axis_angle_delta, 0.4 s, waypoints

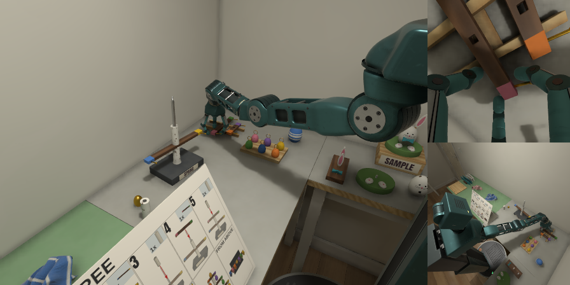R 705 -215 26, 6 -6 -100, -63 77 -9, 50, tips 0 -33 153, 29 17 152, -29 17 153. Base. Camera 32 612 617, 54 -66 -53, -77 -64 1

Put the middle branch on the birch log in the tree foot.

position: 0.0 0.0 0.0; rotation: -0.25 0.19 0.95 0.3; gripper: 2.7; thumb: 0.0 1.3 0.1; index: -1.0 -0.6 0.0; middle: 1.0 -0.6 -0.1
base: 0.0 0.0 0.0
